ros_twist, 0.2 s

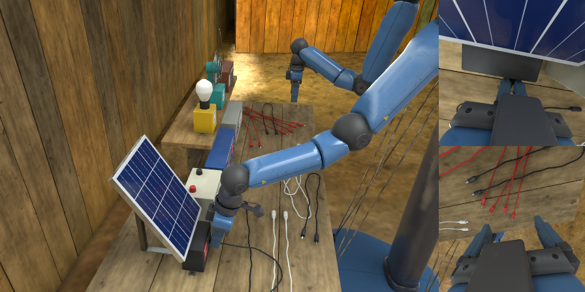R 404 -399 154, 0 0 -100, 0 -100 0, 94. L 619 445 48, 23 1 -97, 1 -100 -1, 12. Base. Camera 488 1118 769, 15 -84 -51, -99 -17 -1

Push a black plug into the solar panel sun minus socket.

right_twist: {linear: {x: 0.000, y: 0.000, z: 0.000}, angular: {x: 0.00, y: 0.00, z: 0.00}}
right_gripper: {position: 0.094}
left_twist: {linear: {x: 0.000, y: 0.000, z: 0.000}, angular: {x: 0.00, y: 0.00, z: 0.00}}
left_gripper: {position: 0.028}
cmd_vel: {linear: {x: 0.000, y: 0.000}, angular: {z: 0.00}}
